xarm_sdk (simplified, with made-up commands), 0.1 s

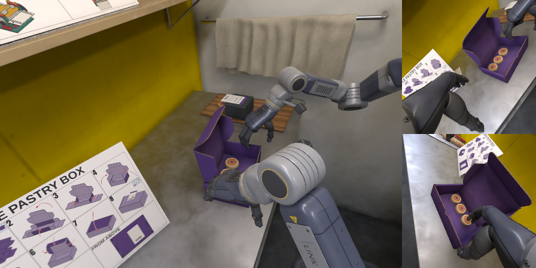R 467 -101 117, -1 -2 -100, 75 66 -2, 69, tips 15 5 124, 23 88 125, 6 89 125, -10 40 66, -21 39 60. L 416 218 194, 0 0 -100, -95 32 0, 96, tips 15 12 123, 21 -106 124, 4 -106 125, -13 -107 122, -28 -104 102. Base. Camera 295 493 640, 45 -65 -61, -87 -49 -12
right.set_servo_cartesian([466.7, -101.2, 116.9, -179.0, 0.7, 131.6])
right.set_gripper_position(612)
right.move_thumb(14.6, 4.6, 124.3)
right.move_index(23.4, 88.4, 125.3)
right.move_middle(6.4, 88.9, 125.1)
right.move_ring(-9.8, 40.3, 65.9)
right.move_little(-21.2, 39.2, 59.8)
left.set_servo_cartesian([415.9, 218.0, 194.0, 179.9, 0.1, -108.4])
left.set_gripper_position(850)
left.move_thumb(15.0, 12.2, 122.8)
left.move_index(20.8, -105.7, 124.2)
left.move_middle(3.7, -106.1, 125.4)
left.move_ring(-12.6, -106.6, 121.8)
left.move_little(-27.9, -104.2, 102.3)
base.move(0.0, 0.0, 0.0)

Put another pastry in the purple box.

right.set_servo_cartesian([465.3, -143.9, 119.4, -176.5, -0.1, 133.7])
right.set_gripper_position(618)
right.move_thumb(14.7, 3.8, 124.3)
right.move_index(23.4, 88.6, 125.3)
right.move_middle(6.3, 88.8, 125.1)
right.move_ring(-9.8, 40.1, 66.1)
right.move_little(-21.1, 39.0, 60.0)
left.set_servo_cartesian([416.0, 217.7, 194.0, 179.9, 0.1, -108.4])
left.move_index(20.7, -105.1, 124.2)
left.move_middle(4.1, -105.5, 125.0)
left.move_ring(-12.7, -107.1, 121.1)
left.move_little(-28.5, -104.1, 101.8)
